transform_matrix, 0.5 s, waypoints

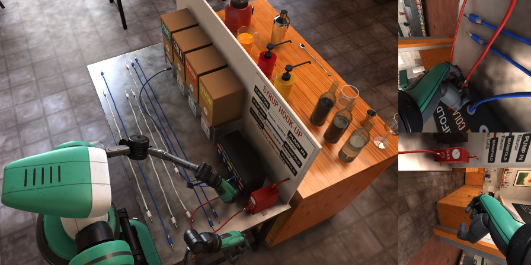R 499 -343 1014, 29 -67 -68, 92 40 0, 16, tips 17 25 106, 17 69 108, 6 43 74, -10 40 66, -21 39 59. L 626 -56 847, 66 20 -73, 2 96 27, 2, tips 18 -35 107, 18 -59 108, 7 -45 62, -10 -44 55, -22 -42 50. Base. Camera 251 -525 2192, 23 51 -83, 91 -42 0
right matrix: -0.277 0.915 0.292 0.499 0.624 0.403 -0.670 -0.343 -0.731 -0.003 -0.683 1.014; gripper: 0.016; thumb: 0.017 0.025 0.106; index: 0.017 0.069 0.108; middle: 0.006 0.043 0.074; ring: -0.010 0.040 0.066; little: -0.021 0.039 0.059
left matrix: -0.752 0.016 0.659 0.626 0.192 0.962 0.196 -0.056 -0.630 0.273 -0.726 0.847; gripper: 0.002; thumb: 0.018 -0.035 0.107; index: 0.018 -0.059 0.108; middle: 0.007 -0.045 0.062; ring: -0.010 -0.044 0.055; little: -0.022 -0.042 0.050
base: 0.000 0.000 0.000

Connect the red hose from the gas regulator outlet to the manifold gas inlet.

right middle: 0.006 0.044 0.074
left matrix: -0.752 0.017 0.659 0.642 0.192 0.962 0.195 -0.057 -0.631 0.273 -0.726 0.847; gripper: 0.000; thumb: 0.019 -0.046 0.101; index: 0.020 -0.049 0.102; middle: 0.007 -0.045 0.063
